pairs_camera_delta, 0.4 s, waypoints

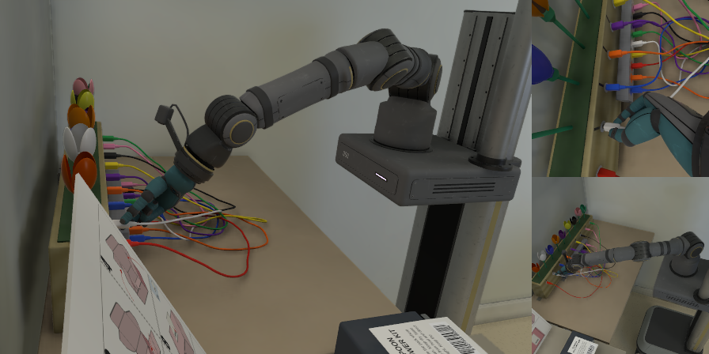R -208 66 706, -66 56 -50, -21 50 84, 0, tips 12 31 104, 13 50 106, 6 38 53. Base. Camera 413, 10 -94 -33

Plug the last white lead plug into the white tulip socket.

position x=-8 y=-1 z=-5 grip=+1 thumb thumb_x=+3 thumb_y=+16 thumb_z=-6 index index_x=+4 index_y=-19 index_z=-8 middle middle_x=+0 middle_y=+0 middle_z=+0 | base forward=+0 left=+0 turn_left=+0.0
